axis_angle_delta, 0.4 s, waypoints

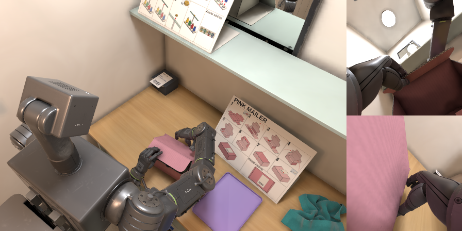R 567 -16 916, 0 5 -100, 9 100 5, 68, tips 7 1 105, 15 81 106, 4 82 106, -10 84 102, -23 83 89. L 414 6 1011, 98 -22 -1, 0 1 -100, 0, tips 11 -33 103, 17 -42 104, 1 -44 104, -11 -44 103, -24 -42 91. Base. Camera -95 -419 2052, 53 37 -77, 57 -82 0

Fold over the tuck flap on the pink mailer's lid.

right position: -0.1 0.0 -0.2; rotation: 0.49 0.80 0.35 0.1; gripper: 6.9; thumb: 0.6 -0.1 0.0; index: 0.2 0.1 0.0; middle: 0.0 0.0 0.0; ring: 0.0 0.0 0.0; little: 0.0 0.1 0.0
left position: 1.8 -0.1 0.0; rotation: -0.28 -0.54 0.79 2.0; gripper: 0.0; thumb: 0.7 -3.5 -2.2; index: -0.1 1.8 -1.0; middle: 0.3 0.9 -0.5; ring: 0.2 0.7 -0.3; little: 0.1 0.1 0.0
base: 0.0 0.0 0.0
